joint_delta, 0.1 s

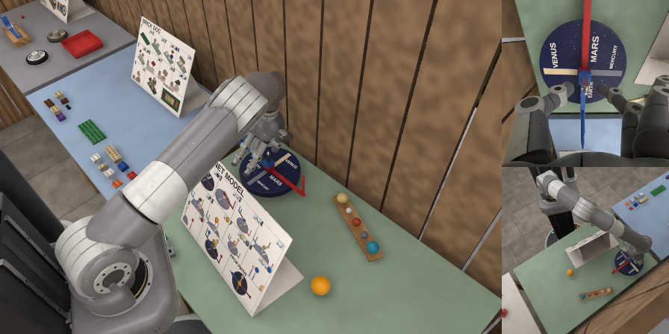R joints -22 69 36 71 -55 63 -157, 542 460 872, -7 3 -100, -93 -37 5, 41, tips 0 -33 175, 30 121 160, 0 31 178, -30 123 158. Torso joints 861. Base. Camera 267 -456 1881, 15 65 -75, 94 -32 -9

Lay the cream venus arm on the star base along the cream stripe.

R494470501504523516568501t500500500i500506495m500500500r500502498
